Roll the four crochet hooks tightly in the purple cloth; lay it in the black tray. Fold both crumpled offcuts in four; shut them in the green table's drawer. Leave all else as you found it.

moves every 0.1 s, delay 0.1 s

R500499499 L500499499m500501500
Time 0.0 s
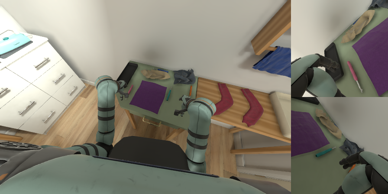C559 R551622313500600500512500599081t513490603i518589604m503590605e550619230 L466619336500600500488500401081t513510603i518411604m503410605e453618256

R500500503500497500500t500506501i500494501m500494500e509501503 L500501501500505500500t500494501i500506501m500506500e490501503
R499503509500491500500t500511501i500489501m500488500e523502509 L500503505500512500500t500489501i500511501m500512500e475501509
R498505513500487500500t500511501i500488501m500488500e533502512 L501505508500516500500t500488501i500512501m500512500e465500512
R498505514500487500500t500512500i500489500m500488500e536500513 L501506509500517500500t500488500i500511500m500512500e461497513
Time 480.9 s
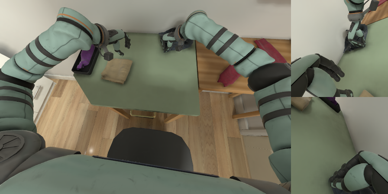C570 R524603361498600503427496568000t512534605i519537604m503541606e590562289 L475578336509598515446517417029t513481604i517440605m503440605e392561287

R499493497
R499491496
R498491493
R498492490
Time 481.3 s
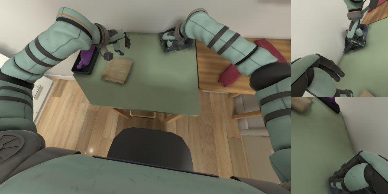C571 R524602359498600503427497568000t511534605i519537604m503541606e591560288 L475578336509598515446517417029t513481604i517440605m503440605e392561286

R498493489
R498494490
R499496494
R500497497
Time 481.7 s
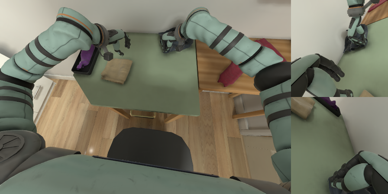C571 R523599356498600503427496568000t511534605i519537604m503541606e593560288 L475578336509598515446517417029t513481604i517440605m503440605e392561287

hold
hold
R500499490500498500500
R499499481500497500500
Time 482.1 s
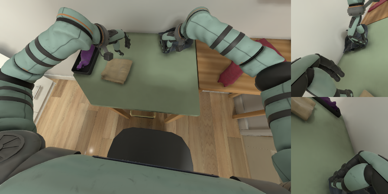C571 R523599355498600503427497568000t511534605i519537604m503541606e594559288 L475578336509598515446517417029t513481604i517440605m503440605e392561287

R499499477500496500500
R499498477500496500500
R499498478500496500500
R499499478499496500500
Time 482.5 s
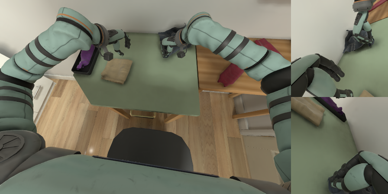C571 R522599347498600503423496564000t511534605i519537604m503541606e598560285 L475578336509598515446517417029t513481604i517440605m503440605e392561287

R499499477499496500500
R499499477500497500500
R499499478500497500500
R499499478499496500500
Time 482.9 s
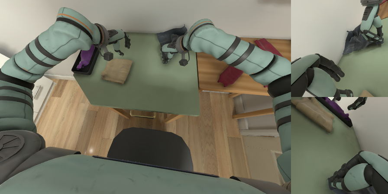C571 R522599337498600503420496560000t511535605i519537604m503541606e603560282 L475578336509598515446517417029t513481604i517440605m503440605e392561287

R500498478499495500500
R501499478500495500500
R502499478500495500500
R502498478499494500500
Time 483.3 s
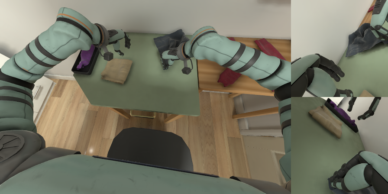C571 R522599328498600502416497554000t511535605i519537604m503541606e607561279 L475578336509598515446517417029t513481604i517440605m503440605e392561287

R503498479499494500500
R503499479500494500500
R502499479500495500500
R502499478500495501500
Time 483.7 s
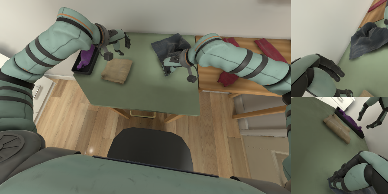C571 R523599319497600502412497547000t511535605i519537604m503541606e611560275 L475578336509598515446517417029t513481604i517440605m503440605e392561287

R502499478499494500500
R502498480499494500500
R501498488
R500499495500499500500
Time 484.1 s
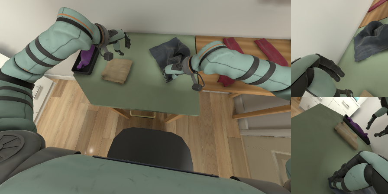C571 R524599310497600501408497539000t511535605i519537604m503541606e614560272 L475578336509598515446517417029t513481604i517440605m503440605e392561287

hold
hold
hold
hold
L510504505499498500500t500499500
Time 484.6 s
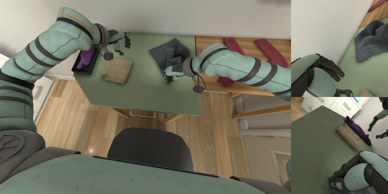C571 R524599309497600501408497539000t511535605i519537604m503541606e614560272 L475578336509598515446517417029t513481604i517440605m503440605e392561287

L519509512498496501500t500494499i500503499m500502499
L522510516498495501500t500497500i500502500m500502500
L522510515499495501500i500501500m500501500
R500498499 L522510514499495501500t500495499i500503500m500502500
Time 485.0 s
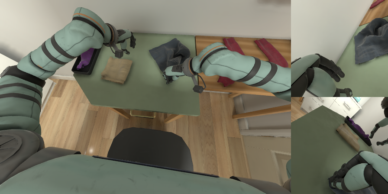C571 R524599309497600501408497539000t511535605i519537604m503541606e614560272 L481581341508599512450515414024t513478604i517442605m503441605e399564292

L521509514499496501500t500501500i500499500m500499500
L521509515498496501500t500496499i500502500m500501500
L521510515498495501500t500502501i500500501
L521510514499495501500t500498500i500502500
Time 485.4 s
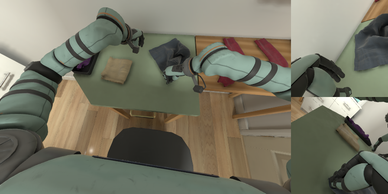C571 R524599309497600501408497539000t511535605i519537604m503541606e614560272 L491587348505599510456511411022t513476604i517443605m503442605e411567298

L521509514499496501500t500493499i500505499m500503500
L521509515499496501500t500502500i501500500m500501500
L520509514499495500500
L514509509499496500500
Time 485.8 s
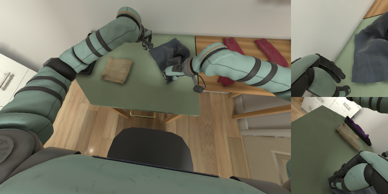C571 R524599309497600501408497539000t511535605i519537604m503541606e614560272 L500592355502600507462508408015t513473604i517446605m503444605e423568303

L507509503499498500500i500499500
L503508501499499500500
L502508501499499500500
L503509501499498501500
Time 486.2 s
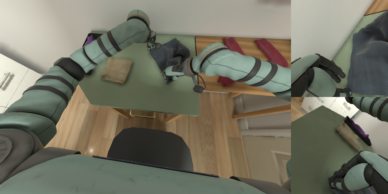C571 R524599309497600501408497539000t511535605i519537604m503541606e614560272 L504596358502600505466505406022t513478604i518444605m503444605e429570304

L503508501499498501500
L502504500
hold
L499498499
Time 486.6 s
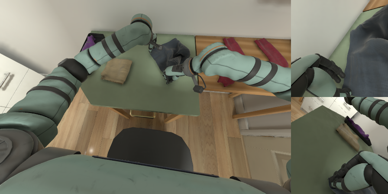C571 R524599309497600501408497539000t511535605i519537604m503541606e614560272 L505600359501600504468504405022t513478604i518444605m503444605e431571303

hold
hold
hold
L500501499
L500504499
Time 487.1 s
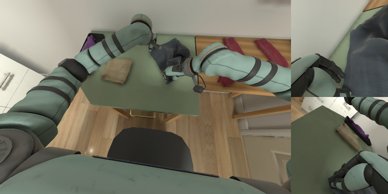C571 R524599309497600501408497539000t511535605i519537604m503541606e614560272 L505600359501600504468504405022t513478604i518444605m503444605e431571303

L499505499
L499504499
L499504499
L500504499
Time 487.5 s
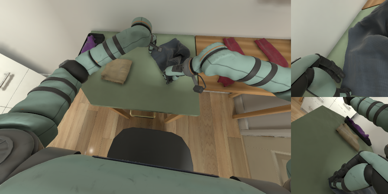C571 R524599309497600501408497539000t511535605i519537604m503541606e614560272 L505603359501600504468504405022t513478604i518444605m503444605e431572303

hold
hold
L499501500
hold
Lt500498500i500502500m500502500
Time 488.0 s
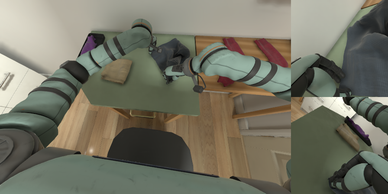C570 R524599309497600501408497539000t511535605i519537604m503541606e614560272 L505604359501600503468504405022t512478604i518444605m503444605e431573303

Lt500496500i500505500m500504500
Lm500504500
Lt500496500i500505500m500504500
Lt500496500i500505500m500505500
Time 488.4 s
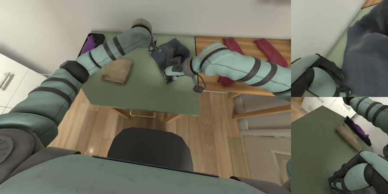C570 R524599309497600501408497539000t511535605i519537604m503541606e614560272 L505604359501600503468503405016t512476604i518448605m503447605e431573303

Li500505500
Lt500496500i500505500m500505500
Lt500496500i500506500m500505500
Lt500496500i500506500m500505500
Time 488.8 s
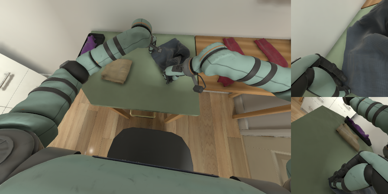C570 R524599309497600501408497539000t511535605i519537604m503541606e614560272 L505604359501600503468503405008t512473604i518453606m503453605e431573303

Lt500495500i500506499m500505500
Lt500495500i500506498m500505500
Lt501495500m500505500
Lt501494500m500504500
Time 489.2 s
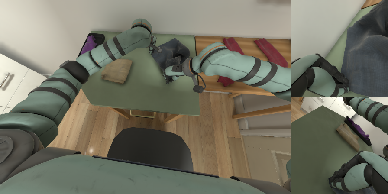C570 R524599309497600501408497539000t511535605i519537604m503542606e614560272 L505604359501600504468504405000t512470605i518460605m503459605e431573303

Lt501494500
Lt501493500
Lt501491499
Lt501492498i499500500m500502499
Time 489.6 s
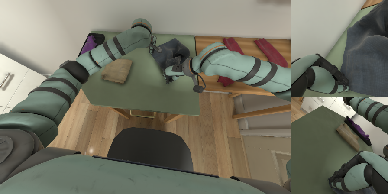C570 R524599309497600501408497539000t511535605i519537604m503542606e614560272 L505603359501600504468504405000t512468606i519460605m503461606e431573303

Lt501487496i498505498m501504498
Lt502483494i498509496m501505497
Lt502483494m501505497
Li499510496
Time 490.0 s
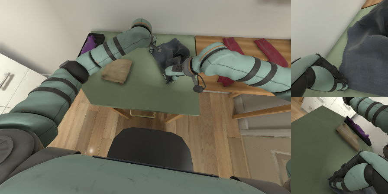C570 R524599309497600501408497539000t511535605i519537604m503542606e614560272 L505604359501600504468504405000t512464605i518459605m504462605e431573303

hold
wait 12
L499499499
L499496499
L499493499
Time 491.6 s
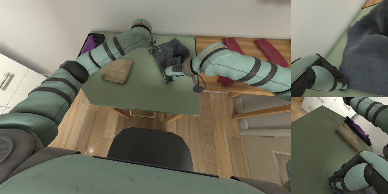C571 R524599309497600501408497539000t511535605i519537604m503542606e614560272 L505603359501600503468504405000t512463605i518458605m504462605e431573303

L499490498
L499488495
L498487493
L497487493t500499499i499500500m499497500
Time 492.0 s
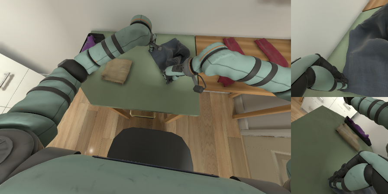C571 R524599309497600501408497539000t511535605i519537604m503542606e614560272 L505600358501600504468504405000t512463605i518458605m504462605e430571303

L498487494t500500499i500499500m499496500
L499491496t500500499
Li501500500
Lt500497499i501500500
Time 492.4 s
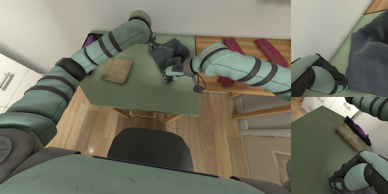C571 R524599309497600501408497539000t511535605i519537604m503542606e614560272 L504596356501600504468504405000t512466605i518459605m503459605e429570304

Lt501496499
Li500501500m500501500
Li499500500
Li499500500
Li500501500
hold
hold
hold
Lt501496499
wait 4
Li499502499
hold
Lt501496499i499503499
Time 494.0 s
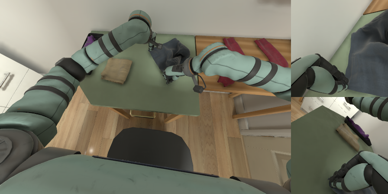C571 R524599309497600501408497539000t511535605i519537604m503542606e614560272 L504596356501600504468504405000t512465605i518457606m503459605e429570304

hold
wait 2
Lt501497499i500502499
hold
hold
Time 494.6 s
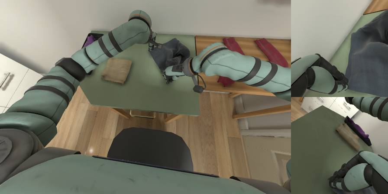C571 R524599309497600501408497539000t511535605i519537604m503542606e614560272 L504596356501600504468504405000t512465605i518458606m503459605e429570304

hold
Lt501496498
hold
Li500503499
L499498499t501495499
R503491501501500501500 L497492497
R508481503501499502500 L494485494502501499500i499503499
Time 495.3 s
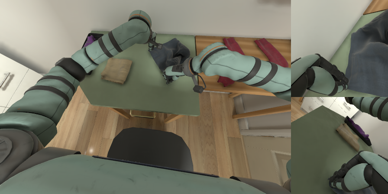C571 R524599309497600501408497539000t511535605i519537604m503542606e614560272 L504596356501600504468504405000t512464604i519458605m503459605e429570304

R512476504501498503500 L492480492503502499500
R512475504501498503500 L491480492503502499500t501496498i499502499
R512475504501499503500 L492480493503502499500t501497498
R512476504501499502500 L492480493503501499500
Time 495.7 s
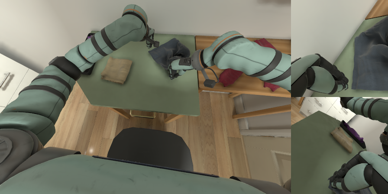C571 R528590311493600503407492537000t511535605i519537604m503542606e618554269 L502589354502600507466508406000t512464605i518457605m503459605e425568304

R512475505501499503500 L493477491503501499500t501495499i500503499
R513473507502498504500 L494474488503500498500
R514472507502498504500 L494473485504500498500
R515472507502499504500 L494472485504500499500
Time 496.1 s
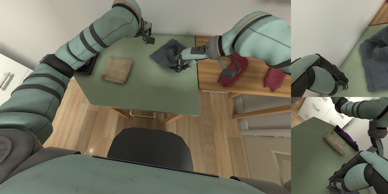C571 R534579314488599505407487534000t511535605i519537604m503542606e622548266 L499579350505599512465513407000t512464604i518457605m503459605e421565304

R514473507502499504500 L495472486504500499500t501497498
R514473507501498504500 L495472486504500498500t501497498
R512474506501498504500 L496473486504500498500
R509475506501499503500 L497475486503500499500t501495499
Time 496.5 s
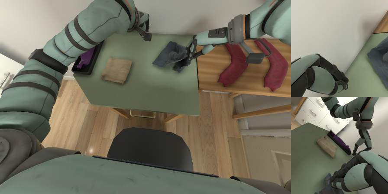C571 R540567317482598506407480532000t511535605i519537604m503542606e625544263 L497568344507598519465520408000t512464604i518457605m503458605e418559304

R508476507501500503500 L498476486502500499500
R508477507501500503500 L498476487502500499500
R508476506501499503500 L499476486503500499500
R507476506501499503500t503514495 L499476486503500499500t501496498
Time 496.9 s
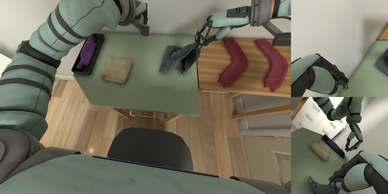C571 R544557321476597508408475531000t511535605i519537604m503542606e625541262 L496557339509597523466525409000t512464604i518457605m503458605e417553306

R506478506501500502500 L499478489503500499500
R504479505502500502500 L500479491
R503480504501500503500 L500480493502500499500
R503480504501500503500 L500480493503500499500
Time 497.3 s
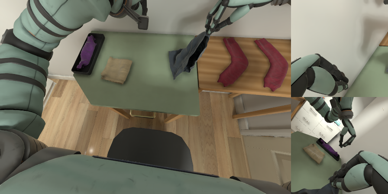C571 R547548324473596509409471529000t511535605i519537604m503542606e625538263 L496548334510596527466529410000t512464604i518457605m503458605e417545307

R502480504501500503500 L499480493503500499500e503491502
R502480503501500503500 L500480493503500499500
R502485502501500502500 L500485494
hold
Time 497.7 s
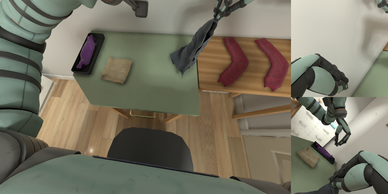C571 R548539326468594510410467529000t511535605i519537604m503542606e624536264 L496540332512594531467533412000t512464604i518457605m503458605e417539308

hold
hold
hold
hold
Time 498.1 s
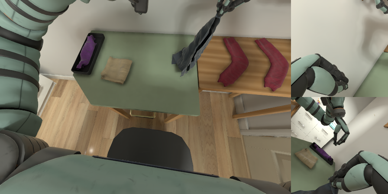C571 R549538326467594510411466529000t511535605i519537604m503542606e624536264 L496538331512594532467534412000t512464604i518457605m503458605e417537308

R499499499
R498499499 Lt500496499
hold
R499498499
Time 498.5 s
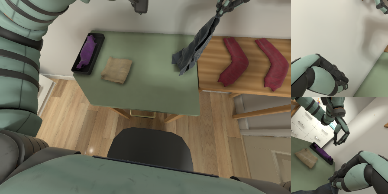C571 R548538326467594510411466529000t511535605i519537604m503542606e623536265 L496538331512594532467534412000t512464604i518457605m503458605e417537308

hold
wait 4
L505508494498496495500i500502499
L510518489495492491500t501502500i500497501m500496500
L511522486494490489500t500512500i501488501m499488500
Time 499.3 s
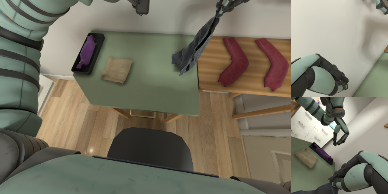C571 R548538326468594510411466529000t511535605i519537604m503542606e624536265 L497540330514594531470534411000t512464604i519458605m503458605e418538308

L511521486494490489500t500519500i500483500m500485500
L512521486493491490500i499484500e511512502
L512522486493491490500i499490499m501491500
L511522486494490489500t501504500
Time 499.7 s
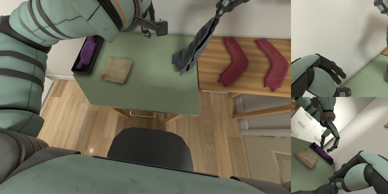C571 R548538326468594510411466529000t511535605i519537604m503542606e623536265 L503550325525594525488528405023t512479604i519443606m503445605e421541309

L511522487494490489500t501501500i500499500
L511522487493490489500t501500500i500501500m500498500
L511521487494491490500m500499500
L512518488496492490500e514521500
